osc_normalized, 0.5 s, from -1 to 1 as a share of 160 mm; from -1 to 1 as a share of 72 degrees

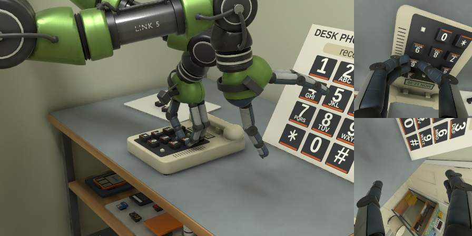R 533 -300 1012, 72 -12 -68, 67 -12 73, 126, tips 0 -75 146, 12 74 147, -12 74 147. L 454 -34 891, 0 0 -100, -36 93 0, 14, tips 0 18 144, 12 -15 146, -12 -11 145. Base. Camera 23 -1002 1339, 36 86 -35, 92 -40 -3

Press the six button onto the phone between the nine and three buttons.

[0.002, 0.000, -0.001, 0.000, 0.000, 0.000, -1.00, 0.000, 0.000, 0.000, 0.000, 0.000, 0.000, 0.000, 0.000, 0.000, 0.006, 0.000, 0.094, 0.000, 0.000, 0.000, 0.67, 0.000, 0.069, 0.015, 0.000, -0.069, 0.010, 0.000, -0.035, 0.001, 0.000, 0.000, 0.000]
